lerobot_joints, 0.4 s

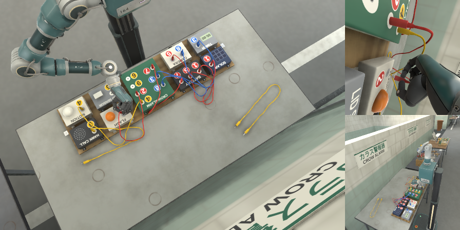R joints -7 57 -66 121 -57 -71 38, 328 -238 76, 56 -67 -50, 76 65 -1, 1, tips 17 34 106, 20 55 109, 7 45 62, -10 43 55, -22 42 51. Torso joints 870. Base. Camera 692 -163 1187, -20 12 -97, 51 86 0
{"j1.pos": -6.9, "j2.pos": 57.5, "j3.pos": -65.7, "j4.pos": 120.7, "j5.pos": -57.1, "j6.pos": -71.1, "j7.pos": 38.3, "grip.pos": 1, "thumb_x.pos": 17.3, "thumb_y.pos": 34.3, "thumb_z.pos": 106.4, "index_x.pos": 19.8, "index_y.pos": 55.2, "index_z.pos": 108.6, "middle_x.pos": 6.5, "middle_y.pos": 45.4, "middle_z.pos": 61.9, "ring_x.pos": -9.8, "ring_y.pos": 42.9, "ring_z.pos": 55.5, "little_x.pos": -22.1, "little_y.pos": 42.2, "little_z.pos": 50.6, "t1.pos": 870.4, "forward.pos": 0.0, "left.pos": 0.0, "turn_left.pos": 0.0}

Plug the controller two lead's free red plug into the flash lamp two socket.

{"j1.pos": -6.8, "j2.pos": 56.4, "j3.pos": -65.9, "j4.pos": 119.2, "j5.pos": -58.5, "j6.pos": -71.1, "j7.pos": 38.7, "grip.pos": 0, "thumb_x.pos": 17.5, "thumb_y.pos": 41.1, "thumb_z.pos": 103.1, "index_x.pos": 20.6, "index_y.pos": 46.6, "index_z.pos": 103.4, "middle_x.pos": 6.5, "middle_y.pos": 45.4, "middle_z.pos": 62.2, "ring_x.pos": -9.9, "ring_y.pos": 43.0, "ring_z.pos": 55.3, "little_x.pos": -21.6, "little_y.pos": 41.7, "little_z.pos": 51.1, "t1.pos": 870.4, "forward.pos": 0.0, "left.pos": -0.1, "turn_left.pos": 0.0}
